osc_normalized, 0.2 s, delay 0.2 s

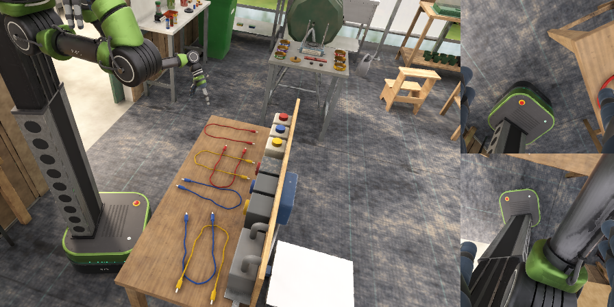R 238 -241 1588, 2 0 -100, -2 -100 0, 126, tips 0 -75 146, 12 74 147, -12 74 147. L 566 398 925, 2 1 -100, 65 -76 1, 126, tips 0 76 146, 12 -74 147, -12 -74 147. Base. Camera 572 -1163 1895, 10 74 -67, 99 -6 8

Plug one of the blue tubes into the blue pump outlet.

[0.097, -0.021, -0.088, 0.110, 0.090, 0.014, -0.82, 0.000, 0.062, 0.000, 0.000, -0.062, 0.000, 0.000, -0.062, 0.000, -0.038, -0.090, 0.012, -0.008, -0.091, 0.000, -0.81, 0.000, -0.063, 0.002, 0.000, 0.066, 0.000, 0.000, 0.066, 0.000, 0.000, 0.000, 0.000]
